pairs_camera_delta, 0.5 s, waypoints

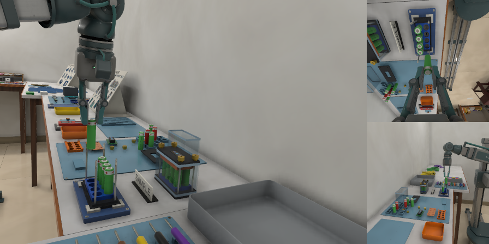R -195 -13 539, -18 93 34, -87 1 -50, 17. Base. Camera 1086, 9 -98 -19

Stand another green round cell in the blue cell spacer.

position x=-7 y=+66 z=+10 rotation rx=-0.1 ry=-0.2 rz=-0.1 grip=-6 | base forward=+0 left=+0 turn_left=+0.0
